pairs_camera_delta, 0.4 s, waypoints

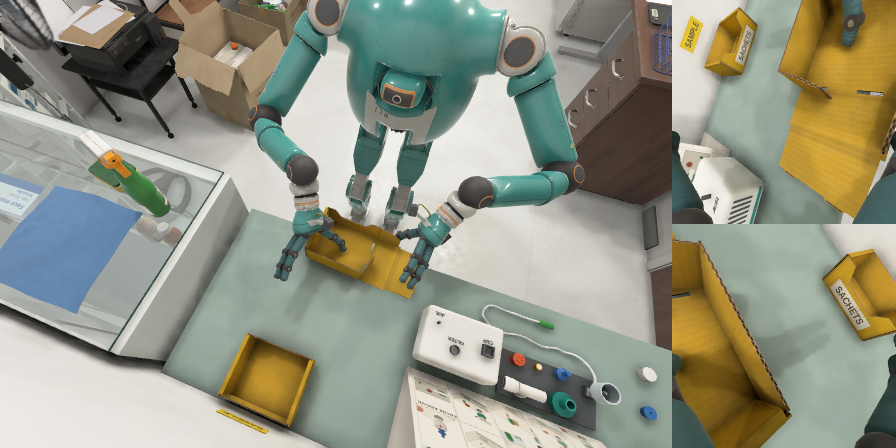R -51 103 784, 11 96 25, -71 25 -66, 126, tips 0 -100 127, 12 101 130, -12 102 129. L 145 89 760, -67 67 32, 4 -40 92, 126, tips 0 103 126, 12 -102 129, -12 -102 129. Base. Camera 1651, 1 -44 -90

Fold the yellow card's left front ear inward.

R: position x=-1 y=+5 z=+10 rotation rx=-1.2 ry=-2.0 rz=+1.5 thumb thumb_x=+0 thumb_y=-10 thumb_z=-9 index index_x=+0 index_y=+1 index_z=-1 middle middle_x=+0 middle_y=+1 middle_z=+0 | L: position x=-58 y=+23 z=-14 rotation rx=+0.0 ry=+0.0 rz=-0.1 thumb thumb_x=+0 thumb_y=+0 thumb_z=+0 index index_x=+0 index_y=-1 index_z=-1 middle middle_x=+0 middle_y=+0 middle_z=+0
